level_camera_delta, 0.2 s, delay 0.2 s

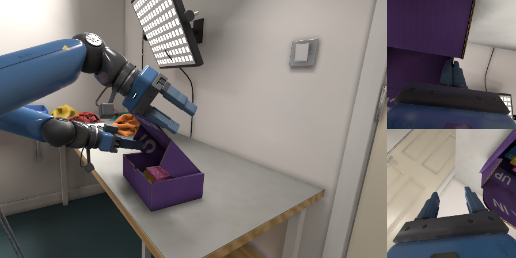R -21 79 486, 83 54 13, -52 67 53, 62. L -166 208 695, 82 25 51, -53 -1 85, 6. Base. Camera 311, 1 20 98, 100 -7 0

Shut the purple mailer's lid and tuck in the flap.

R481482544465461516500 L500500500500500500494 B500500500
